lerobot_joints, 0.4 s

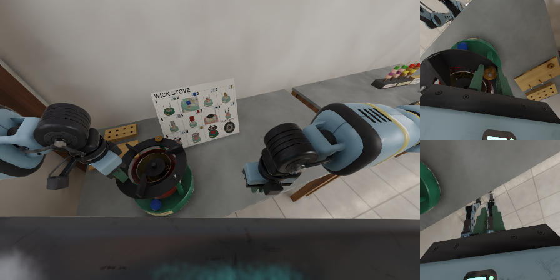R joints 108 41 -99 139 -96 83 -86, 295 -142 203, 2 1 -100, 6 -100 -1, 12. L joints 95 69 -82 136 -94 92 -142, 327 280 218, 0 0 -100, 49 87 0, 27. Torso joints 481. Base. Camera 136 1 618, 64 0 -77, 1 -100 0
{"right_j1.pos": 108.1, "right_j2.pos": 41.3, "right_j3.pos": -99.4, "right_j4.pos": 138.9, "right_j5.pos": -96.0, "right_j6.pos": 83.3, "right_j7.pos": -85.6, "right_grip.pos": 11, "left_j1.pos": 95.4, "left_j2.pos": 68.6, "left_j3.pos": -81.7, "left_j4.pos": 136.1, "left_j5.pos": -93.9, "left_j6.pos": 91.9, "left_j7.pos": -142.4, "left_grip.pos": 24, "t1.pos": 481.4, "forward.pos": 0.0, "left.pos": 0.0, "turn_left.pos": 0.0}

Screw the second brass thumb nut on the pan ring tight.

{"right_j1.pos": 108.1, "right_j2.pos": 41.3, "right_j3.pos": -99.4, "right_j4.pos": 138.9, "right_j5.pos": -96.0, "right_j6.pos": 83.3, "right_j7.pos": -85.6, "right_grip.pos": 11, "left_j1.pos": 95.3, "left_j2.pos": 68.6, "left_j3.pos": -81.4, "left_j4.pos": 136.2, "left_j5.pos": -93.7, "left_j6.pos": 92.0, "left_j7.pos": -149.2, "left_grip.pos": 15, "t1.pos": 481.4, "forward.pos": 0.0, "left.pos": 0.0, "turn_left.pos": 0.0}
